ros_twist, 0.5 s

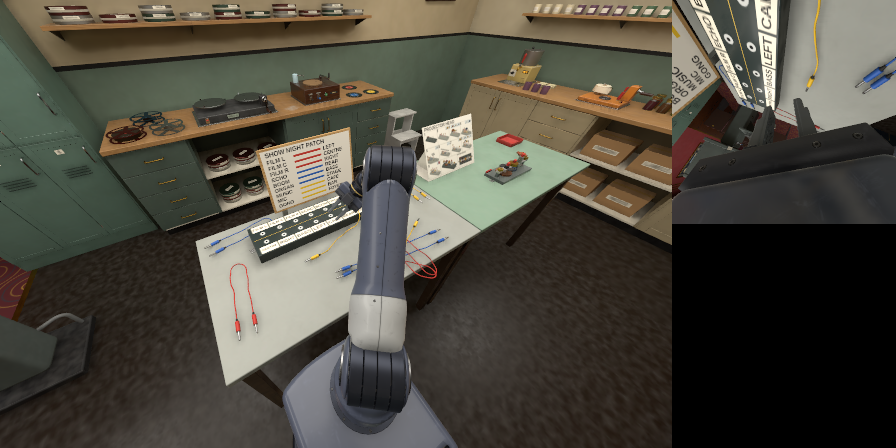R 559 -220 175, 24 59 -78, -81 -32 -49, 30. Base. Head -31 45. Camera 11 110 762, 60 -37 -71, -52 -85 0

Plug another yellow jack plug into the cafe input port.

twist: {linear: {x: -0.051, y: 0.095, z: -0.162}, angular: {x: 0.51, y: 0.97, z: -0.43}}
gripper: {position: 0.030}
cmd_vel: {linear: {x: 0.000, y: 0.000}, angular: {z: 0.000}}
head: {pan: 0.00, tilt: 0.00}
